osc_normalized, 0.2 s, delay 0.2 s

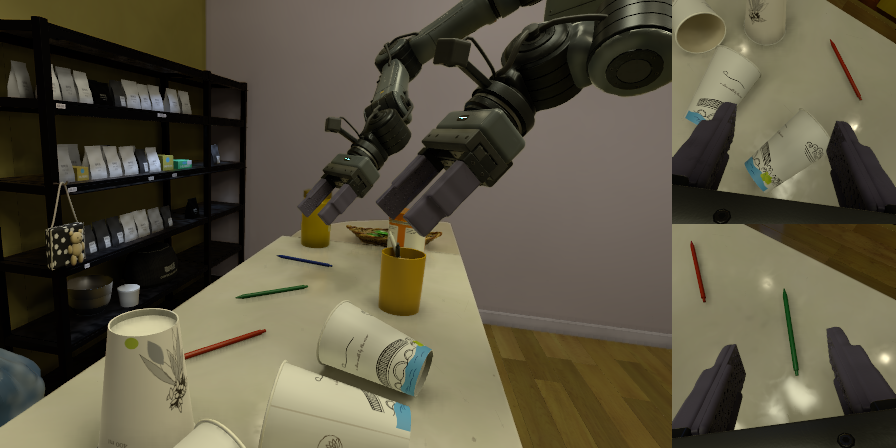R 529 -78 144, 67 23 -70, 33 -95 0, 64. L 503 249 207, 67 0 -74, 0 -100 0, 70. Base. Camera 680 652 280, -24 -95 -21, -97 24 6

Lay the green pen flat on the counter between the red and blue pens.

[-0.001, 0.001, 0.006, 0.000, 0.000, 0.000, -0.49, 0.000, 0.000, 0.000, 0.000, 0.000, 0.000, -0.50, 0.000, 0.000, 0.000]
